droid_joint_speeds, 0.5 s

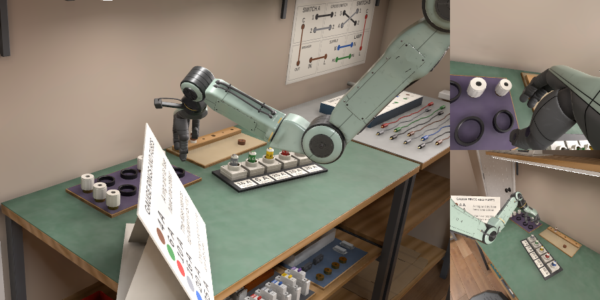R joints -11 26 84 -32 -90 56, 707 22 89, 0 -1 -100, 64 -77 0, 55, tips 19 19 149, 31 94 150, 8 93 150, -13 48 79. Torso joints 724. Base. Camera -130 1282 723, 45 -81 -38, -86 -51 8

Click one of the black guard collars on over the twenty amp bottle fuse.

[-0.03, 0.05, -0.17, -0.03, 0.06, 0.14, 0.52, 0.000, 0.000, 0.000, 0.000, 0.000, 0.000, 0.000, 0.000, 0.000, 0.000, 0.000, 0.000, 0.000, 0.000, 0.000, 0.000]
